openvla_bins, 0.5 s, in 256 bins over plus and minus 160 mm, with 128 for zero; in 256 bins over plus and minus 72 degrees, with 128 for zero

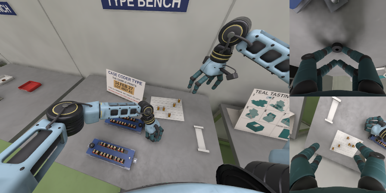R 269 -47 454, 0 67 74, -97 19 -18, 87, tips 19 -52 131, 19 51 131, -19 52 131, -19 -52 131. L 72 245 580, 32 84 44, 71 -52 47, 21, tips 18 17 130, 19 -20 131, -19 -8 127, -19 5 127. Base. Camera 619, 0 -67 -74

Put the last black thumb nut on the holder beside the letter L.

128 128 128 128 128 128 200 128 128 128 128 128 128 128 128 128 128 128 128 98 122 84 128 117 117 15 128 132 130 128 123 130 128 123 130 128 134 131 128 128 128
